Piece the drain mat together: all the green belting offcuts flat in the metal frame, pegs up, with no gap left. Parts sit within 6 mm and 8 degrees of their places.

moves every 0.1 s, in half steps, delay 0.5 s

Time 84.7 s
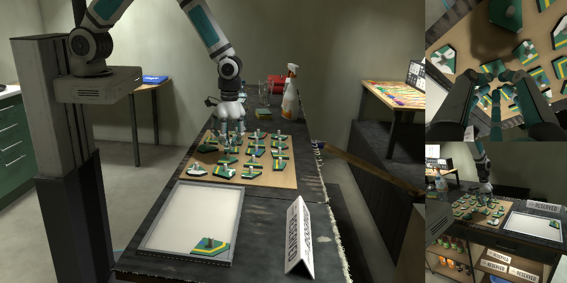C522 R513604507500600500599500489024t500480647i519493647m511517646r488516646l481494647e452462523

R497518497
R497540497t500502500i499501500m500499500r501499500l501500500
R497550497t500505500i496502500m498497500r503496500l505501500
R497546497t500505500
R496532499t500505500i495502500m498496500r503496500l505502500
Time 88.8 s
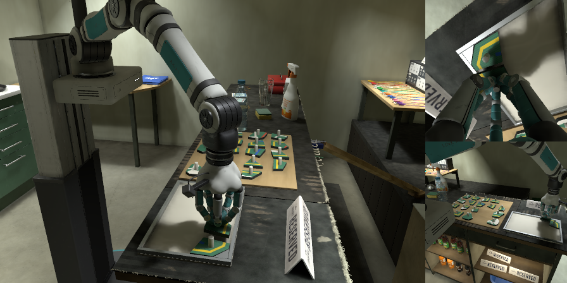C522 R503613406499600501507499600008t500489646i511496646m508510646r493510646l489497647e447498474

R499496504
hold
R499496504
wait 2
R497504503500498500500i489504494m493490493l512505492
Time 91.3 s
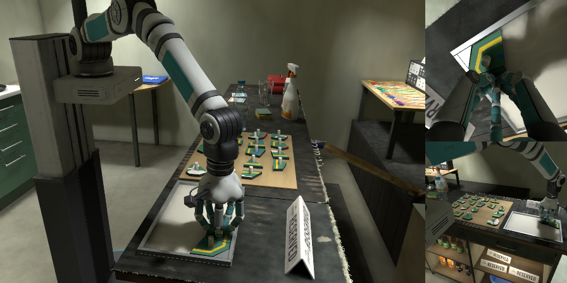C522 R503618406500600500505500600023t500481646i518495646m512516646r489516646l482494646e448501473

R514440542500508500500
R523456568500512500500
R530476587500518500500
R533490596500520500500
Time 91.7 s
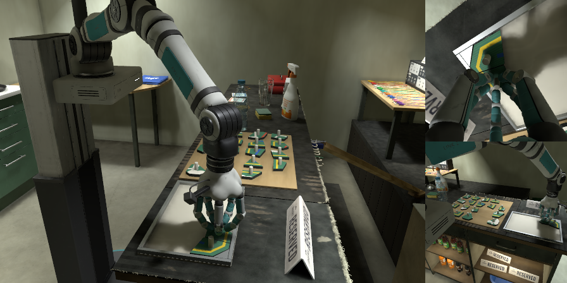C522 R503614406500600500505500600024t500480647i519494646m512516646r488516646l481494646e447497474

R534498598500522500500
R534498598500522500500
R534498598501522498500
R535500597501524498500
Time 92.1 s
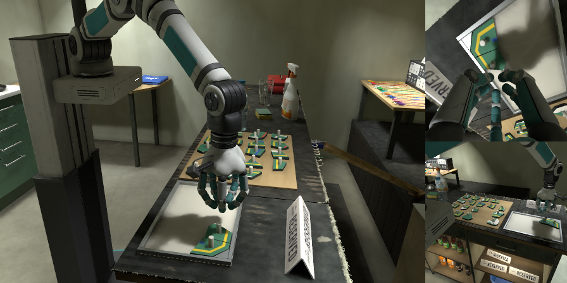C522 R507603417500600500512500599024t500480647i519494646m512516646r488516646l481494646e448485482

R535502597502524501500
R535500597502522501500
R535500597501522498500
R534500596501522498500
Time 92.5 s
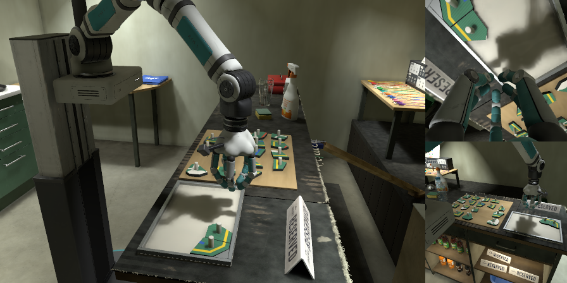C522 R515603438500600499528501596024t500480647i519494646m512516646r488516646l481494646e452479492

R530500590500522500500
R527500579500520500500
R518500558500514500500
R511500536501508498500
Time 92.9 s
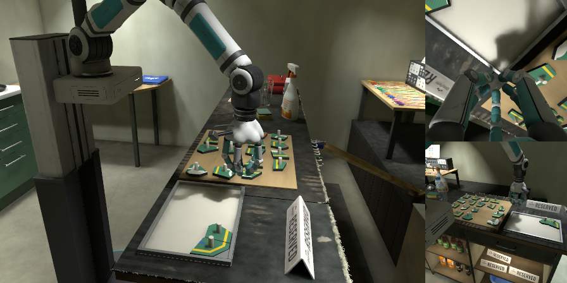C522 R522604456500600500543500590024t500480647i519494646m512516646r488516646l481494646e455476499

R504498514
R500498503
hold
R497498500
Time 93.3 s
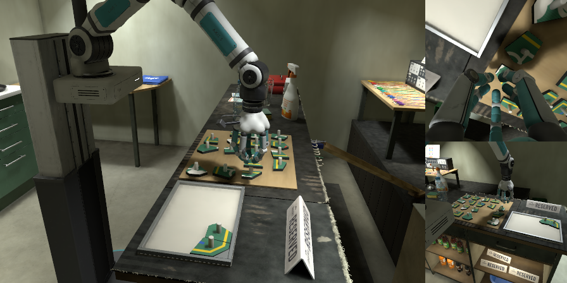C522 R529604477500600499558501581024t500480647i519494646m512516646r488516646l481494646e459474510

R497502500
R495520496
R494540495t500502500i499501500r501499500l501500500
R495548496t500505500i496502500m498497500r503496500l504501500
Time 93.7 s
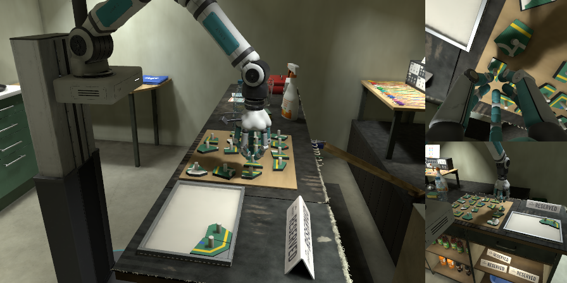C522 R531604480500600500560500580024t500480647i519494646m512516646r488516646l481494646e459474511

R498544499500500500500m498497501
R497532500t500505500i495501500r503496500l504502500
R497520500t500505500i495501500m497496500r503496500l505502500
R497508500t500505500i495501500m497495500r503496500
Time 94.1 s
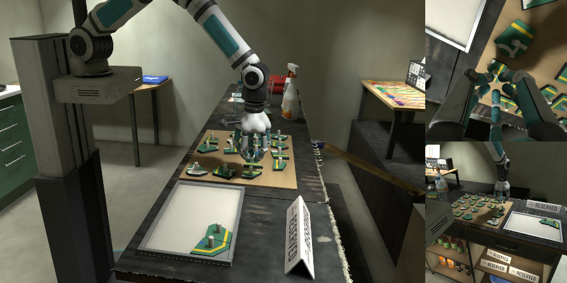C522 R530609480500600500560500580024t500480647i519494646m512516646r488516646l481494646e461477509

Rt500505500i495502500m497495500r503496500l505502500
Rt500500499i494502500m497495500r500500499l505502500
Rt500499499i499500499m499499499l504501500
R497498500t500505497i494502496m496495496r504494496l505501496
